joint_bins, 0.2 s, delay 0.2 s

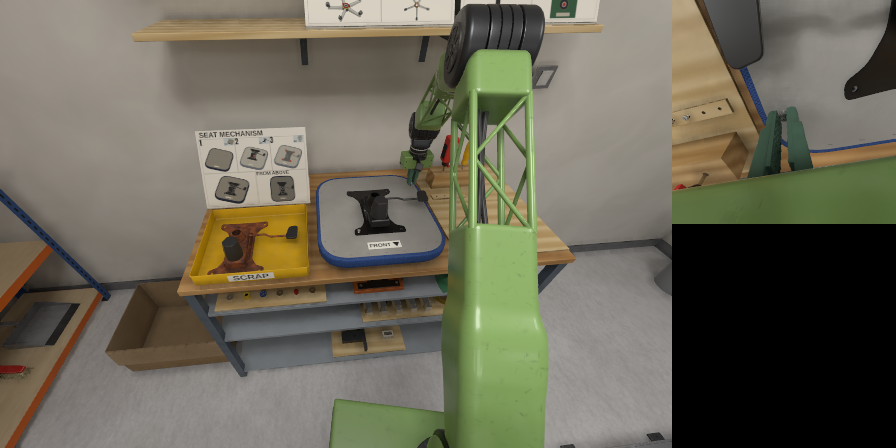R joints 0 47 88 0 45 -13, 955 4 889, 0 0 -100, -23 97 0, 10. Torso joints 609. Base. Camera 22 204 1534, 72 8 -69, 11 -99 0

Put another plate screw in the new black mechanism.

118 126 131 128 127 138 0 128 128 128 128
